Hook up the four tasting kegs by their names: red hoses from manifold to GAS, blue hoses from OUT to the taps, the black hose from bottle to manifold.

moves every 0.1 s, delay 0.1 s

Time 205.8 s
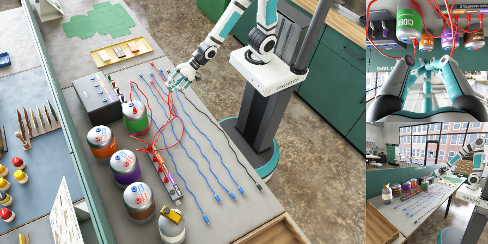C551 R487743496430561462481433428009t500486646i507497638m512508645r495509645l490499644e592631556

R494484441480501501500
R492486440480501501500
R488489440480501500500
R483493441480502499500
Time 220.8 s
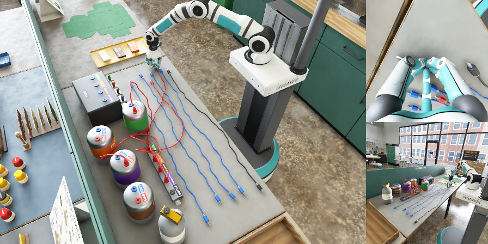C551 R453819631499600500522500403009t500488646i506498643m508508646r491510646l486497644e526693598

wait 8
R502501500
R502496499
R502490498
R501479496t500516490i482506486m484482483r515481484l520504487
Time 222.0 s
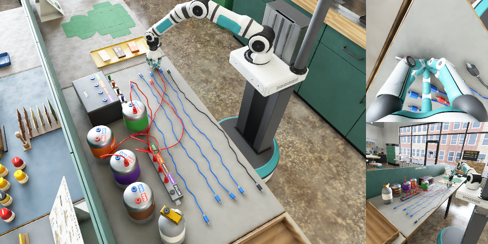C551 R454819631500600500522500403007t500489645i505498643m508508645r492509645l488498643e526692598

R502470491500501500500t500510494i490504493m489488490r510488491l512502493
R502462484501504502500t500508496i493503496m491491493r508491493l508501496
R503458476502507504500
R504454467502509506500
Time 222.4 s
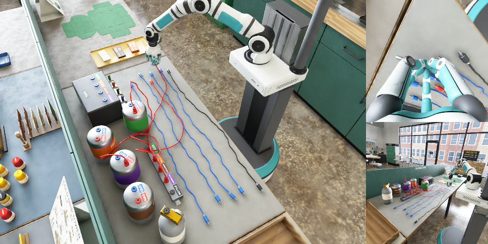C551 R454808627499600501520501402008t500489646i505498643m508508645r491509645l487498644e529682594

R505453460501510508500l509501495
R505455456500510509500
R505458454500509509500
R505462451499508509500
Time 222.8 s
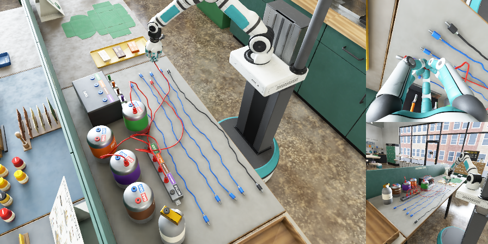C551 R455788610487599504505505400008t500488646i505498643m509508645r491509646l487498644e539662583

R505464449498508509500
R505466448497507510500
R505468447497507510500
R506470446496506510500
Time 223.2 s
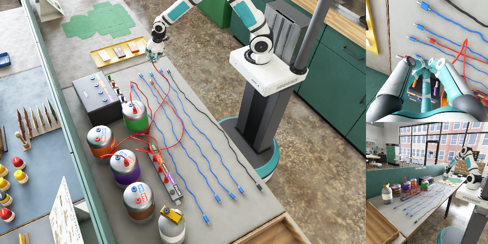C551 R456772588473596505492503400008t500488646i505498643m509508645r491509646l487498644e552647571

R505472445494505511500
R505474445493505511500t500510494i492503494m490490492r510489492l511501494
R505476444492504510500t500509495i493503495m491491493r509491493l510501495
R505477443491504509500t500500501i505499503m498502501r500503501l496497502
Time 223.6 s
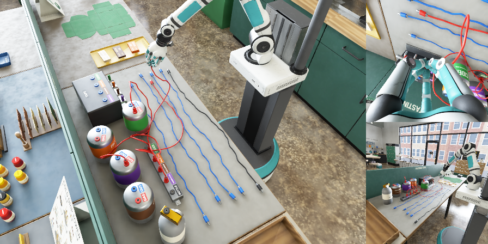C551 R458759563458591501483493402008t500488646i505498643m509508645r491509646l487498644e564639562

R505479443490504509500t500503498i500501500m495498497r504497497l502499499
R505481443488503509500t500511493i489504493m488488490r511488490l514502493
R505482442488502508500t500519488i480507485m483480482r518480482l524503485
R504483442487502507500t500521486i478508482m481478479r519478479l525505482
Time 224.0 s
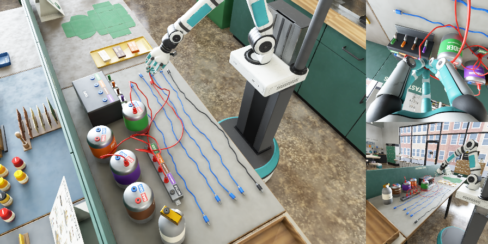C551 R459750537445583491480476405010t500488646i506497643m509508646r490510646l486498644e573636557

R504485441486502507500r518478480l524505483
R504486441486502506500
R504488439485501505500
R504490438485501504500
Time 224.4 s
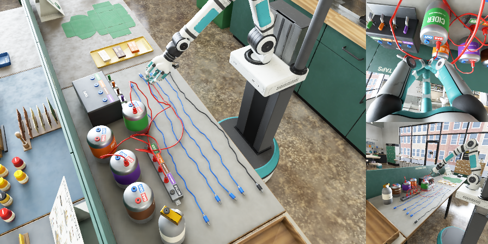C551 R460742507436573476480454414007t500489646i504498643m509507645r492509645l488498644e576635551

R504491439484502503500
R505493438484502502500
R505494438483501501500
R504495438483501500500
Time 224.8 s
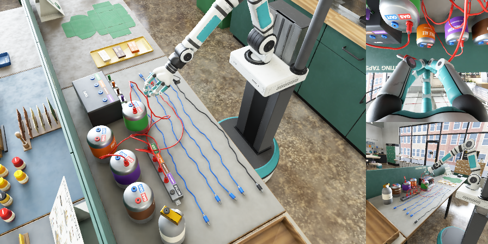C551 R461739483433564463480436426007t500489646i504498643m509507645r492509645l488498644e574637546

R503496438483500500500
R503499439483500499500
R502501440482501498500
R501502440481501498500
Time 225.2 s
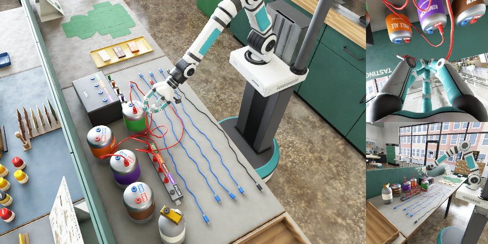C551 R462738455433553449479420444007t500489646i504498643m509507645r492509645l488498644e569642536

R501504440481500498500
R501506441481500497500
R500508441481500496500
R499510442481500496500
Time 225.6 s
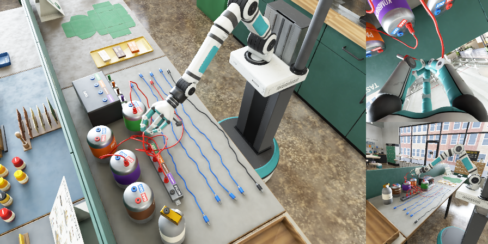C551 R463740427434540437474408469007t500489646i504498643m509507645r492509645l488498644e562651523

R498512442480499496500
R497514442479499496500
R496516444479499496500
R494518449479499497500
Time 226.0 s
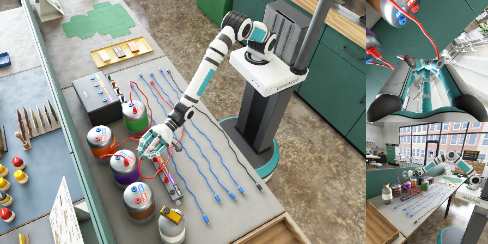C551 R462745400436524427468405497007t500489646i504498643m509507645r492509645l488498644e556668508

R493519454480498498500
R492519462484498498500
R491517470488499499500
R493511483492500500500
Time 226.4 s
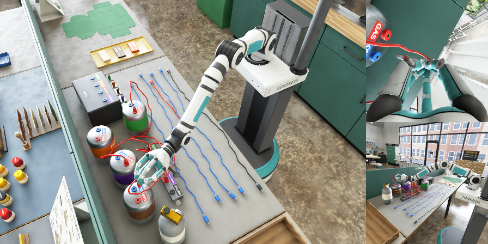C551 R460753378439506421463410522007t500489646i504498643m509507645r492509645l488498644e551693495

hold
Rt500516490i484506488m485483485r514482485l519504488
Rt500510494i491504494m489490491r510489491l511501494
Rt500509495i493503496m491492493r508491493l509501495
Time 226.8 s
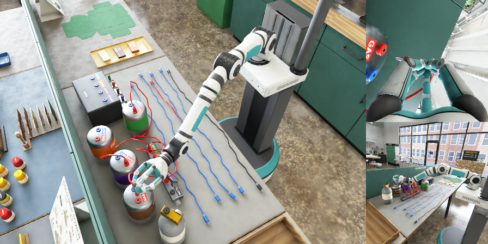C551 R458755373439500421463412529007t500489646i504498643m508507645r492509645l488498644e550703493

hold
R499499502t500509495
R499499504i494503496
Rt500500501i506499503m499503501r501502501l497497502
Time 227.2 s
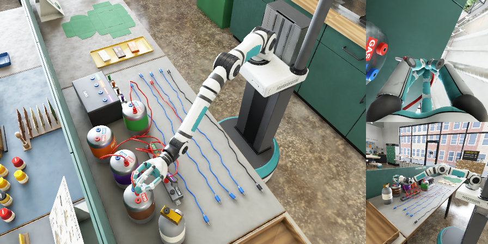C551 R458756373439500421463412529008t500488646i504498643m509507646r491509646l487498644e550704493

Rt500502499i503500501m497500499r503499499l500498500
Rt500508495i495503497m492494494r508493494l508500496
Rt500509495m491491494r509492494
hold
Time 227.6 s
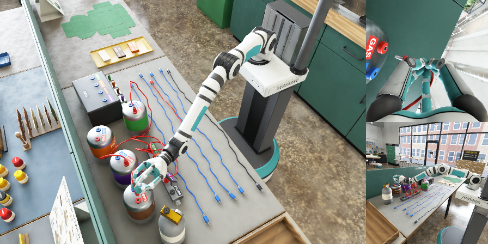C551 R457756374439500421463412529011t500487647i505498643m509509646r490510646l485498645e550703493

Rt500510495i494502496m491491493r509492493l510501495
Rm491491493
Rt500509495i495502497m492492494r508492494l509501496
R499500500r508493494
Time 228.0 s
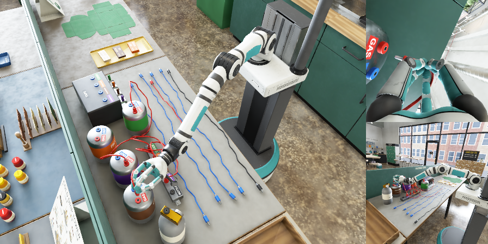C551 R457756374438500421463412529009t500488647i504498643m508508646r490509646l486498645e550703493

R497502497
R498502498t500508496i496502498m492493495r508493495
R500500500l508500497
Rt500507496i497502498m493493495
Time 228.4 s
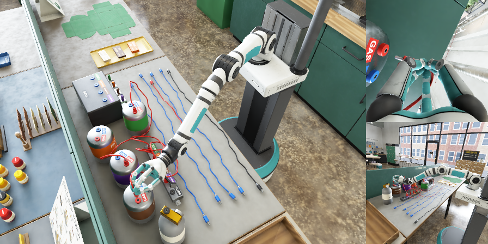C551 R456757372438501421463412528009t500488647i504498643m508508646r490510646l486498645e549706493

Rr507494495l507500497
Rt500507496i498502498m493494495
Ri498502499m494495496r507495496
Rt500506497l506500498
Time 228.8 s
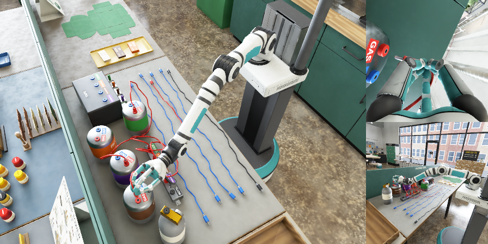C551 R457757372438500421463412529009t500488647i504498643m508508647r490509647l486497645e549707493

hold
R501497501i499501499r506495496
hold
Ri499501500r506496497l505500498
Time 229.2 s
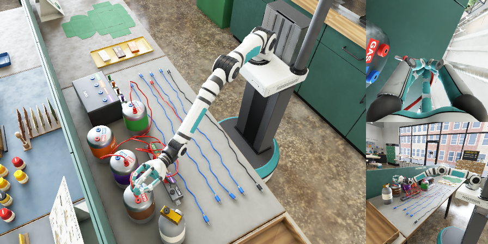C551 R457757372438500421463412529010t500488647i504498644m508508647r490510647l486497646e550707493

Ri500501500m495496497
R501501501t500505497
R501505500l504499498
R501508499
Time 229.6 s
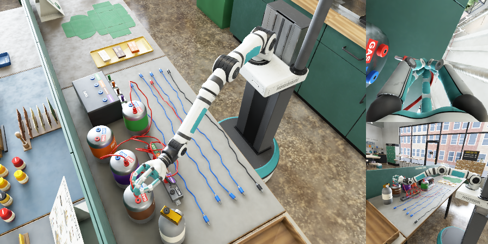C551 R457757372438500421463412529010t500488647i504498644m509508647r490510647l486498646e550707493

R501507499
R501506501t500506497l505500498
R501505502i499501500m494496496r506496496
R501506503
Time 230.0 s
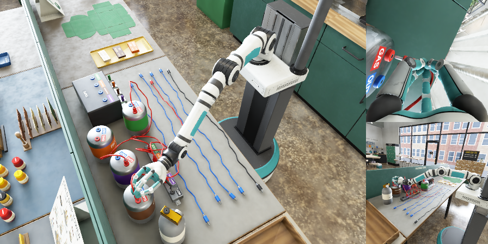C551 R457761371438500421463412529010t500487647i504498644m509508647r490509647l486497646e550711492

R502507505
R502506506
R500505503t500507497i498501499m494494496r507494496l507499497
R500504501t500507496i497501498m493493495r508493495l508499496
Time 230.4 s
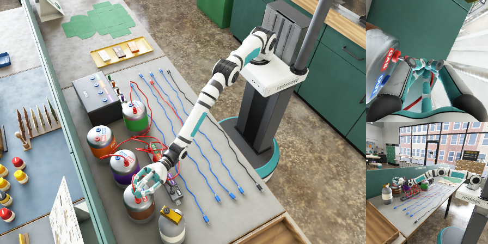C551 R457763372439500421463412529010t500488647i504499644m508509647r490510647l486498646e549712492

R503504501
R504504503t500507496
R503503505i496501498m492492494r508491494l509499496
R500503506t500508496i495501497m491491494
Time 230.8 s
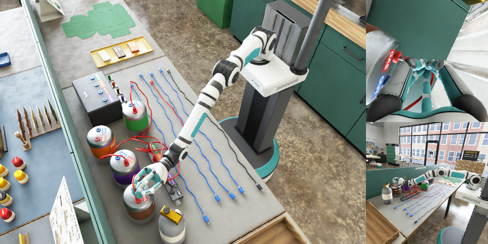C551 R458764372439499421463412529010t500489647i504499644m509509647r490511647l486499645e549712492

R498504504
R498504502
R500503501t500507496i496501498m492492494l508499496
R501503500t500506497i498501499m493493495r507493495l507499497
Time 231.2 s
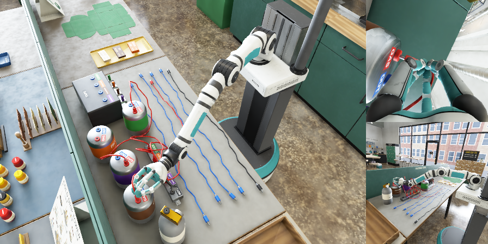C551 R457764373439499421463412529009t500489647i503499643m509509647r490511647l486499645e549712492

Rt500505497i499500499m494494495l506498497
Ri499500500m494494496r506494496l505498498
Ri500499500m494495496
Ri499500500
hold
R500504501m494494496
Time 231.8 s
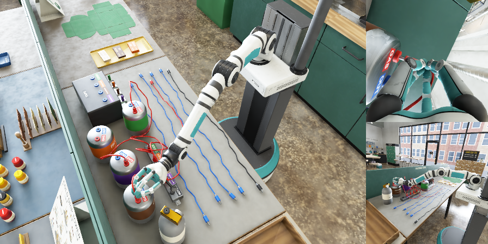C551 R457764372439499421463412529010t500489647i503499644m509509647r490511647l486499646e549713492

hold
R503504502
R505504503
R503505505
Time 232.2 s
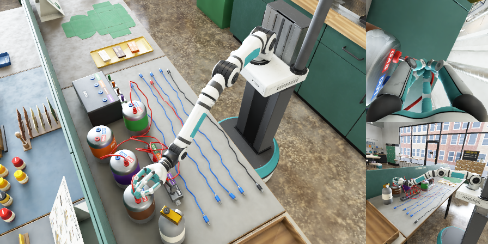C551 R457764372439499421463412529010t500489647i503499644m509509647r490511647l486499646e549714492

R500505505m494495496
R498505504
R498505502
R500505501
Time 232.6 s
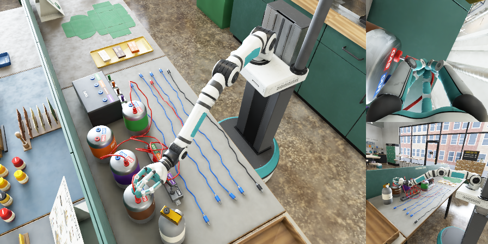C551 R457764373439499421464412529010t500489647i503499644m509509647r490511647l486499646e549713492

R502505501
hold
hold
R503503503
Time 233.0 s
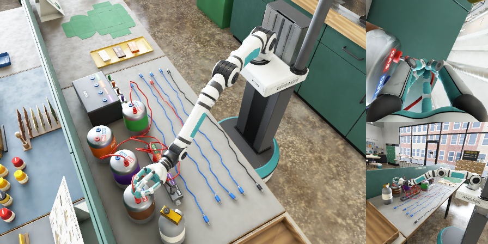C551 R457764372438499421464412529010t500489647i504499644m509509647r490511647l486499646e549714492

R504502503
R504502503
R504503504
hold
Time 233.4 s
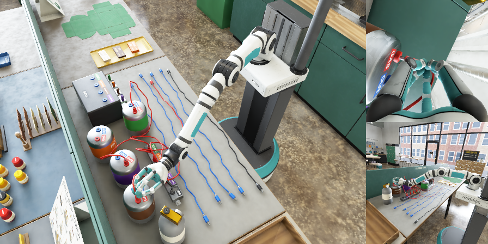C551 R458764372438500421463412529010t500489647i504499644m509509647r490511647l486499646e549712492

R502504502m494494496
R500505501
R499505501
hold
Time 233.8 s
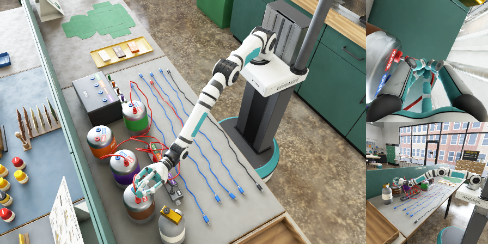C551 R458764372439499421464412529010t500489647i504499644m509509647r490511647l486499646e550712492

hold
hold
R500505501
R499506500
